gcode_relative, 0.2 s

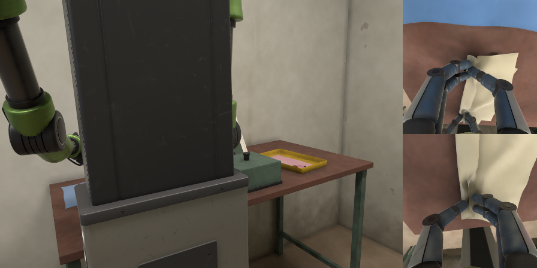R 377 28 16, 0 -3 -100, 0 -100 3, 6, tips 0 -12 143, 12 11 145, -12 12 145. L 556 25 23, 0 1 -100, 0 -100 -1, 0, tips 0 5 142, 12 -6 144, -12 -5 144. Base. Camera -542 132 474, 88 -42 -20, -44 -90 -4

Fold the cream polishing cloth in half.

T1 G91 G1 X0.1 Y2.7 Z-0.3 A0.0 B0.0 C0.0 S2.0
T2 G91 G1 X0.0 Y0.0 Z0.0 A0.0 B0.0 C0.0 S0.3
